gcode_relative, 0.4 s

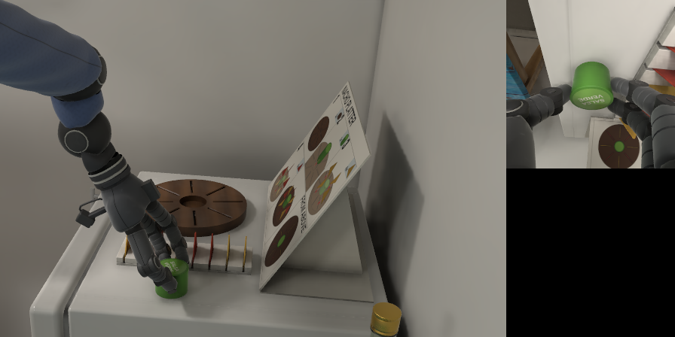R 690 -193 43, 49 3 -87, -6 100 0, 47, tips 0 -35 176, 15 35 178, -15 34 178. Camera 839 -1066 607, -3 92 -39, 100 6 6

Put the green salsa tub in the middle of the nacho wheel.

G91 G1 X-1.2 Y24.5 Z57.6 A0.2 B0.0 C6.7 S32.0
